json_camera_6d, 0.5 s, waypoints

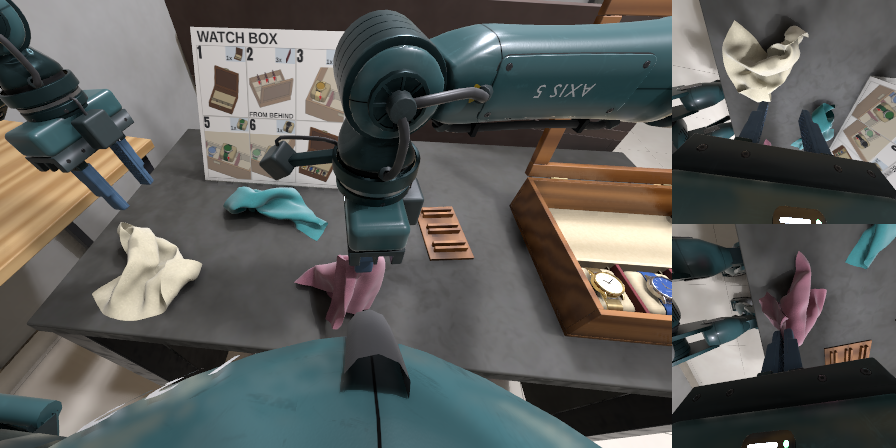R 33 42 341, 0 65 76, -4 -76 65, 3. L -300 -52 415, 14 66 73, 23 -74 63, 44. Base. Head 6 49. Camera 429, 0 -66 -75
{"right": {"position": [0.033, 0.042, 0.341], "rotation": [-0.999, 0.034, -0.023, -0.041, -0.758, 0.651], "gripper": 0.003}, "left": {"position": [-0.300, -0.052, 0.415], "rotation": [-0.962, -0.082, 0.259, 0.232, -0.742, 0.628], "gripper": 0.044}, "base": [0.000, 0.000, 0.000], "head": [0.100, 0.851]}

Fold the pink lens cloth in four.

{"right": {"position": [0.043, 0.053, 0.355], "rotation": [-0.996, -0.064, 0.062, 0.089, -0.756, 0.648], "gripper": 0.006}, "left": {"position": [-0.300, -0.052, 0.415], "rotation": [-0.962, -0.082, 0.259, 0.232, -0.742, 0.628], "gripper": 0.044}, "base": [0.000, 0.000, 0.000], "head": [0.101, 0.851]}
